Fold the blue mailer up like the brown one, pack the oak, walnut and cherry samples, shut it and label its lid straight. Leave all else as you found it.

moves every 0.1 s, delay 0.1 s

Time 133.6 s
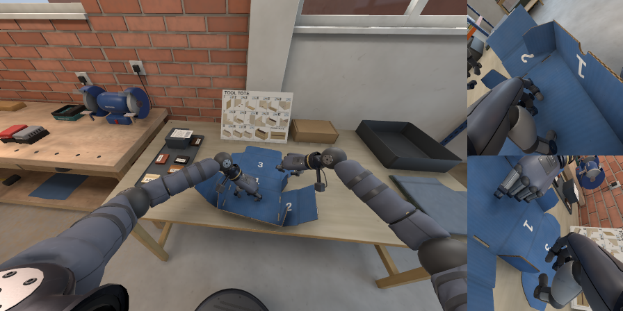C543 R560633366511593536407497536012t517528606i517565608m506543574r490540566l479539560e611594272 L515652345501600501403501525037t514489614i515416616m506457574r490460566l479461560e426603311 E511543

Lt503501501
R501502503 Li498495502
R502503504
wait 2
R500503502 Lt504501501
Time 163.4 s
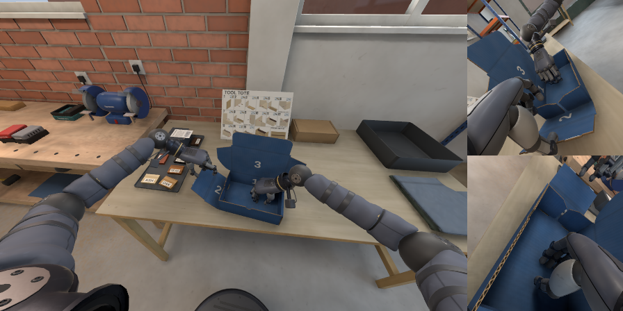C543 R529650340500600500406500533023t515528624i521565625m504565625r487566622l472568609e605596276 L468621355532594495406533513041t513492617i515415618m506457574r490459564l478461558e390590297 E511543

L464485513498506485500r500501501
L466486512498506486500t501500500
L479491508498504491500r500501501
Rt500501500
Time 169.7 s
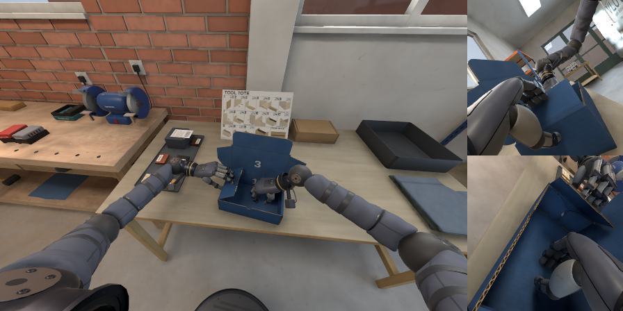C543 R529649340500600501406500533022t515528624i521564625m504565625r487566622l472568609e605597275 L492631348571568484433573516061t515492625i521415625m504415625r488414622l473415610e407610295 E511543

L507502501504501518500t500499500i500501500m500500501
Rt500502501i500505501m501501500 L507504500504501518500t500498500i500502500m500501500r500501500l499499499
L507505500504500518500t500500499i500501500
L506506500504500519500t500498500i500502500r500502500l500500499e496483513
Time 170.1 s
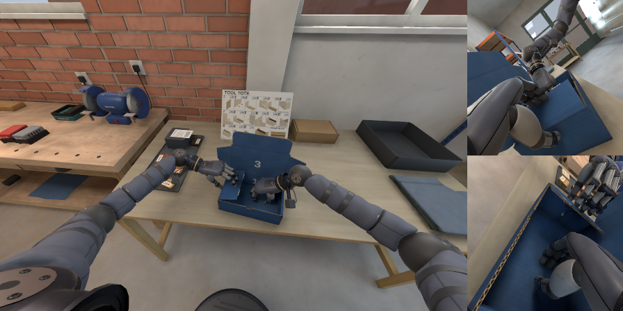C543 R529649340500600501406500533022t515529624i521565625m504566625r487566622l472568609e605597275 L494632348551585488417552520058t515490625i521417625m504417625r488415622l473416611e405604299 E511543

L505507500504500518500t501493500i500504500m500501500r500507500l500504499e498483513
Rm499500500 L504509500504500518500
Rt500499500 L504510500504500518500t500493500i500504500m500503501r500506500l499504498
L504511501504500517500t500494499i500504500m500504500r500504500l499502499
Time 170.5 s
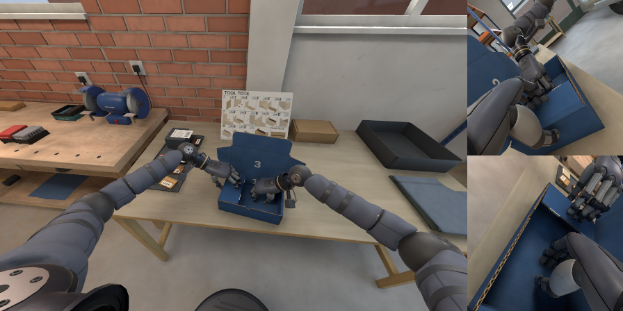C543 R530650340501600500406500533021t515530624i521566625m504566625r487566622l472568609e605596276 L495636348526596494406526523053t515486625i521420625m504418625r488421622l473421610e405598305 E511543

L503513501503500515500t500493499i500504500m500504500
L501512501503500512500t500492499i500504500m500504500r500503500l500502500
Rt500499500 L500511501502500510500t500494500r500503500l500503500
L500510501502500509500t501494500i500503500m500503500r499504500l500503500
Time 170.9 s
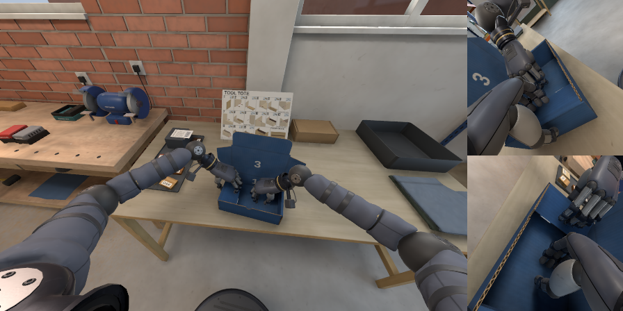C543 R529650340500600501406500533022t515529624i521565625m504566625r487566622l472568609e605597276 L494640348507600499403507523044t515482624i521424625m504422625r488425622l472423609e408595309 E511543

Ri500503501 L499510501501500508500t501494500i500503500m500503500l500503500
Rt501498501 L499508501501500508500i500503500m500504500l500503500
L499508501502500509500t500494500i500503500r500502499l500503500
Ri500504501 L499508501502500509500t500495499i500503499m500503500l500503500
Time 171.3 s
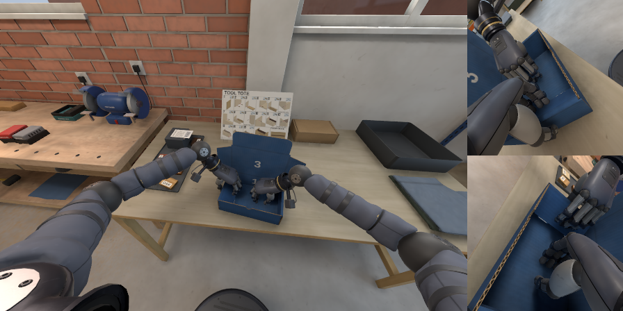C543 R529650340500600501406500533022t515529624i521565625m504566625r487566622l472568609e605597276 L493643348494600502403494523037t515478624i521427625m504426625r487428622l472427609e410594311 E511543

L499507501502500509500t500495499i500504500m500503500r501502500l500503500
L498506502501500507500t500495499m500503500l500503500
L496506502t500495499i500503500m500503500
L496505502t500494500i500504500m500503500r500501500l500502500
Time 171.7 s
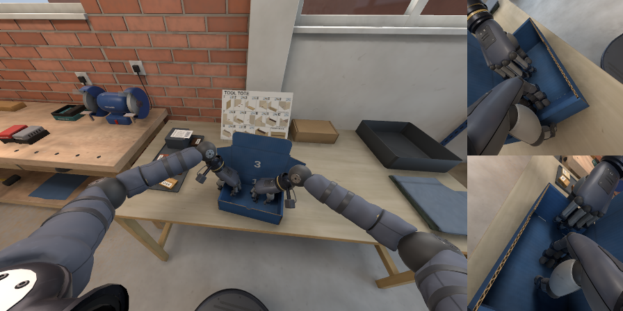C543 R529650340500600500406500533022t515529624i521565625m504566625r487566622l472568609e605597276 L492645349485599504404484523029t515474623i521431625m504429625r488430622l472430609e412593312 E511543

L496503501t500495499i500504499l500502500
Rt501497501 L497502501499501498500t500495499i500505499m500503499r500501500l500502500
L497502502499500496500t500494499i500506499m500504499r500501500l500503500
L497501502498500494500i500507499m500505499r500502500
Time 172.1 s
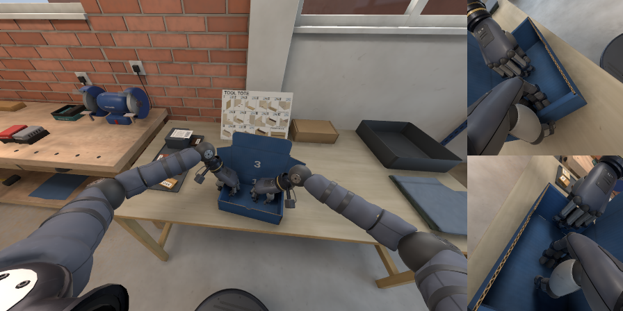C543 R529650340500600500405500533022t515529624i521565625m504566625r487566622l472568609e604597276 L491645349487599504404487523024t515471623i521432625m504431625r488431622l472433609e410594311 E511543

L496501502498500493500t500493499
Rt500496501 L496501502498500493500t501492498i500509498m500505499l501501500
Rt500496500 L496501502498500493500t501491498i500510498m500506499r500502499l501502500
L497501502498500494500t501490497i500510497m500507498
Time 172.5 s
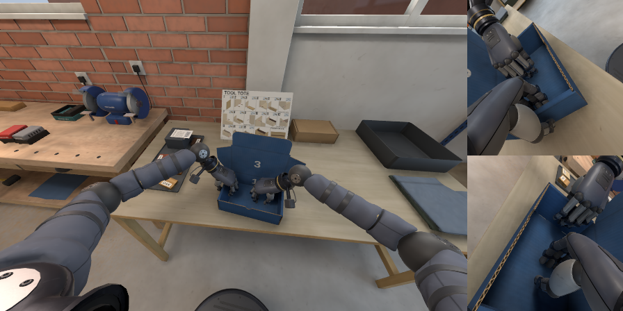C543 R529650340500600500406500533022t515529624i521565625m504566625r487566622l472568609e605596276 L491645349497600501403497523021t515468623i521433625m504432625r488432622l473435609e408595309 E511543

Lt501489497i499511497r500502499
Rt500496501 Lt501488497i499512497m500508498l500501500
Lt501487496i499513496m500508497
Lt501486496m500509497
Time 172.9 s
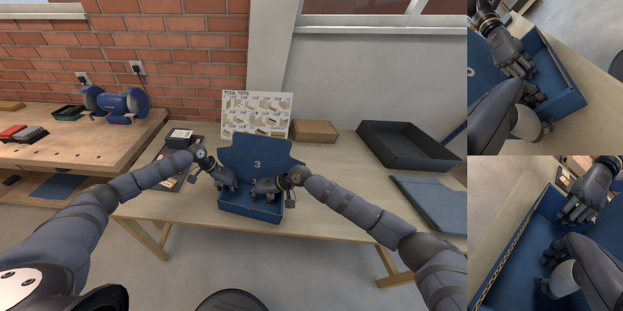C543 R529650340500600501406500533022t515528624i521565625m504566625r487566622l472568609e604597275 L491645349500600500403500524019t515468623i521434625m504433625r488432621l473436609e407595308 E511543

Ri501504501 L498501502499500497500t502484495i500515496l500501500
L497501502498500491500m501510497r500502500
L497501502498500490500t502482494i500515495l500502499
Ri500504501 Lt502481494i499516495m501510497l500503499
